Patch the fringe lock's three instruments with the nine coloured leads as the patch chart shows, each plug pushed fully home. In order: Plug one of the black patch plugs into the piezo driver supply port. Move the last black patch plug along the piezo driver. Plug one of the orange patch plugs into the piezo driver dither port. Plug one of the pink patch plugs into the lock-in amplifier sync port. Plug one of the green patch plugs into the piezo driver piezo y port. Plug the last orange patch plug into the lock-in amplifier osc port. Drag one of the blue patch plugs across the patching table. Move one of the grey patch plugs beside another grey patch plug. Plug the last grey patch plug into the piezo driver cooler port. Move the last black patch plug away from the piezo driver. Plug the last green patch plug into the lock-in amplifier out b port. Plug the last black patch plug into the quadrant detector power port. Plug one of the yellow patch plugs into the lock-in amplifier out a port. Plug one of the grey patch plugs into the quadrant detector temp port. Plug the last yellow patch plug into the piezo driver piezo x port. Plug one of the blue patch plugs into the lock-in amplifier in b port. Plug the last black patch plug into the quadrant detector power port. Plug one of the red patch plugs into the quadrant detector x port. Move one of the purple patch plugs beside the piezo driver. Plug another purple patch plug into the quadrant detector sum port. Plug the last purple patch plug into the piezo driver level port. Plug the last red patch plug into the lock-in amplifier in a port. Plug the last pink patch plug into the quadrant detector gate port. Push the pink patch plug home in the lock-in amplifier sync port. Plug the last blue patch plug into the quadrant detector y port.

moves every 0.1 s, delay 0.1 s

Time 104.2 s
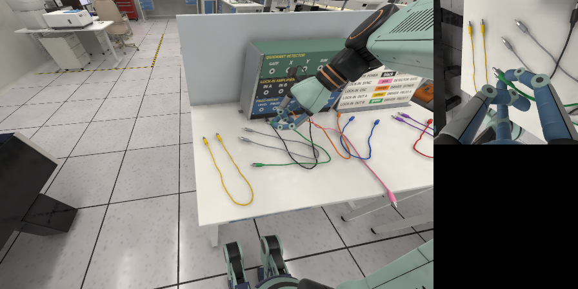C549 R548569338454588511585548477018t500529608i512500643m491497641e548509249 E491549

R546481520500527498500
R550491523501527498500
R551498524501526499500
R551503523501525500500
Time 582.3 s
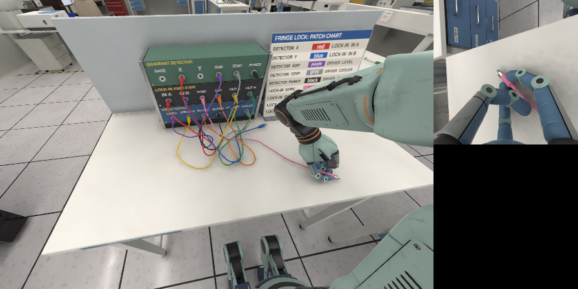C549 R588601307561570462441571537019t500528602i511505645m488505645e549511257 E491549

R498494500
R497491500
R496489499500499500500
R494485499500497499500
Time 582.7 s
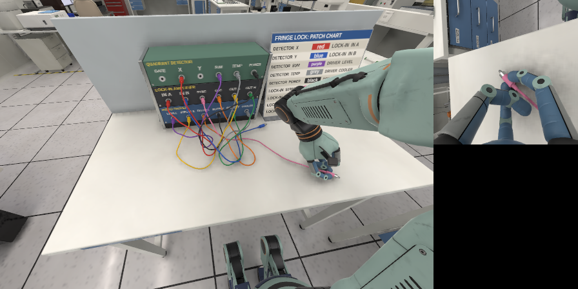C549 R587597307561570463440572536020t500528602i511506645m489507645e549510255 E491549

R486474500500491500500
R477463501499484500500
R471459501499478500500
R469462502499475500500
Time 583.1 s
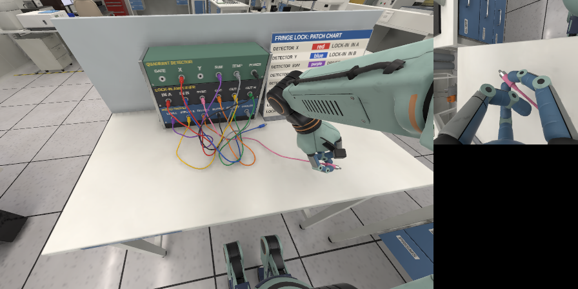C549 R578583308568570477434572522020t500528602i511506645m489507645e551507243 E491549

R467463503500473500500
R464464503500471501500
R463468502499470501500
R462471503499468501500
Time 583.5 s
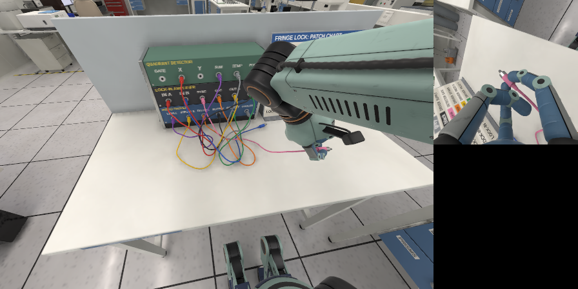C549 R560566310570570512431571487020t500528602i511506645m489507645e561507231 E491549

R459473504499465502500
R458476503499464502500
R457477503499463501500
R457479504499464501500
